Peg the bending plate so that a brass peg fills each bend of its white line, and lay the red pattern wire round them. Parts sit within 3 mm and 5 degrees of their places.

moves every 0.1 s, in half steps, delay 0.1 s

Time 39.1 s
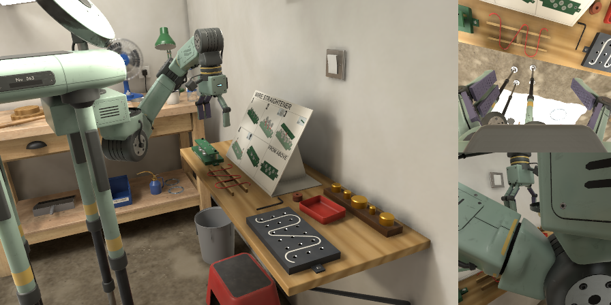C520 R484575517500600500556500417120e442545591

hold
B500499500
B498496500
B496491501
B495487501
B493483501
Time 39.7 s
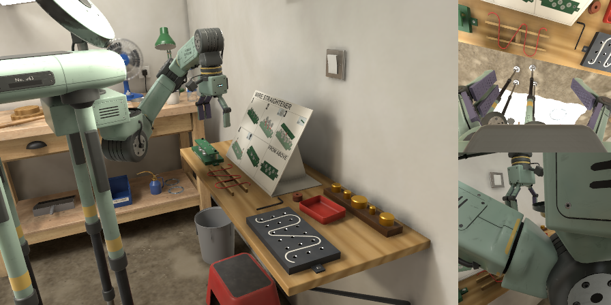C520 R484575515500600500556500417120e443545589

B492479502
B490475502
B489472502
B487468503
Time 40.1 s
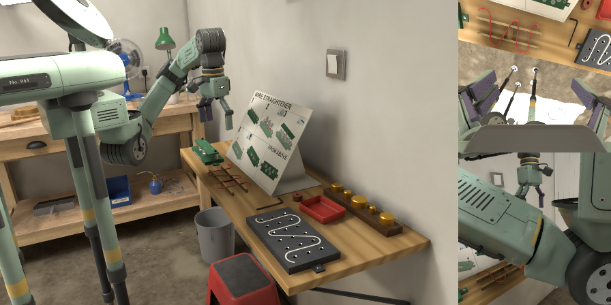C520 R486575506500600500556500417120e444545580

B486465503
B486463503
B485461503
B484460504
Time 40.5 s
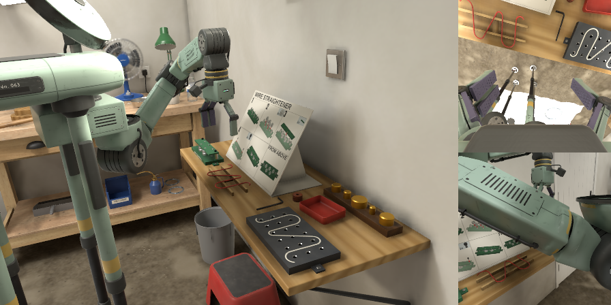C520 R490575492500600500557500418120e447545565

B483458504
B483457503
B482456503
B482456504
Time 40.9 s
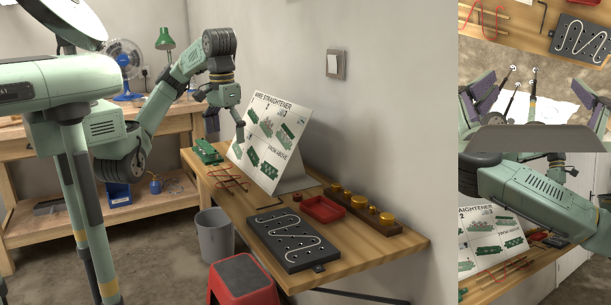C520 R494575474500600500558500418120e450545547

B483456504
B484458503
B484459503
B484461503
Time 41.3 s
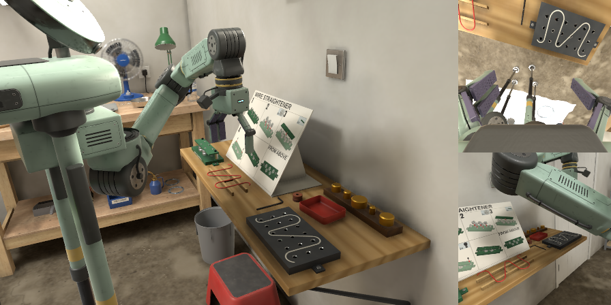C520 R499575455500600500559500419120e454544528

B485462504
B486464503
B487467503
B488470502
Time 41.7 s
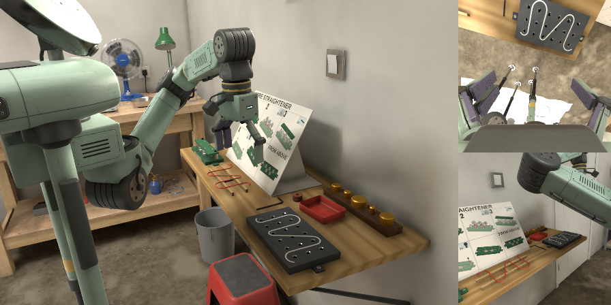C520 R503575439500600500559500420120e457544511

B490474502
B492478502
B493482502
B494486501
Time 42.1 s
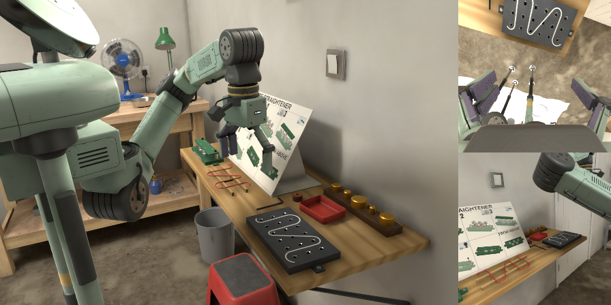C520 R506575428500600500560500420120e460544500

B496490501
B497494500
hold
hold
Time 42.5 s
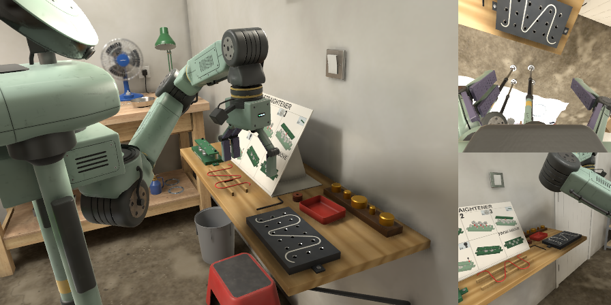C520 R507575423500600500560500420120e461544495

hold
hold
hold
hold
R513506517500498500460
